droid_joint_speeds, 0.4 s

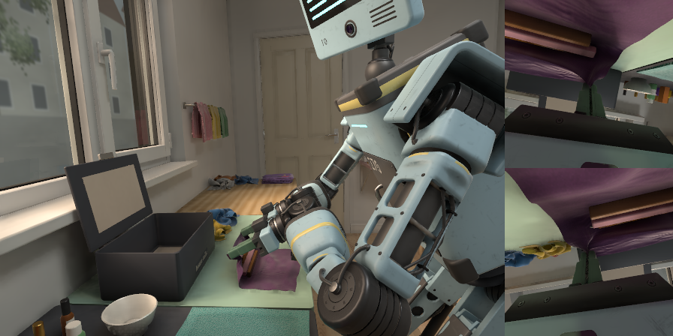R joints 56 29 -72 123 -25 -86 74, 482 -91 69, 90 0 -44, 0 100 -1, 2. L joints 60 28 -75 123 -21 -89 76, 486 80 76, 89 0 -45, 1 100 0, 2. Torso joints 408. Base. Camera 332 792 389, 13 -98 -14, -99 -13 -5

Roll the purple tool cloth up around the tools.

[-0.02, -0.01, -0.03, 0.00, -0.12, -0.01, 0.02, 0.99, -0.02, 0.00, -0.03, 0.00, -0.12, 0.02, 0.02, 1.00, 0.000, 0.000, 0.000, 0.000]
